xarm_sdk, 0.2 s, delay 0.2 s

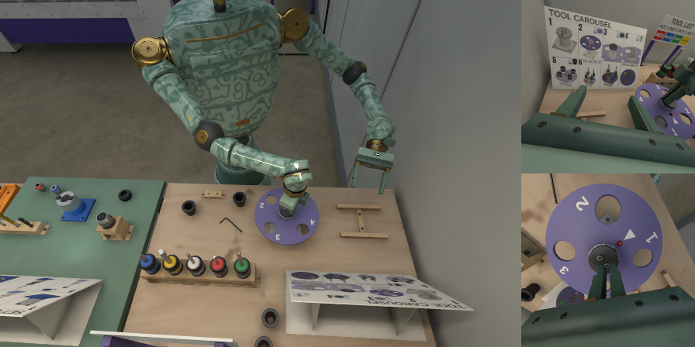R 534 31 150, 0 0 -100, -61 79 0, 8. L 595 267 228, 69 -61 -40, -66 -75 1, 75. Base. Camera 921 -215 971, -56 20 -81, 38 93 -3
right.set_servo_cartesian([534.5, 31.1, 150.4, -179.9, -0.1, -142.1])
right.set_gripper_position(64)
left.set_servo_cartesian([595.4, 266.9, 228.2, 179.0, -66.4, -40.3])
left.set_gripper_position(579)
base.move(0.0, 0.0, 0.0)

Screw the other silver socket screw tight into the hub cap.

right.set_servo_cartesian([536.2, 30.4, 151.7, -179.9, 0.2, -159.4])
right.set_gripper_position(180)
left.set_servo_cartesian([595.1, 267.0, 228.2, 179.0, -66.4, -40.3])
base.move(-0.2, 0.0, 0.0)
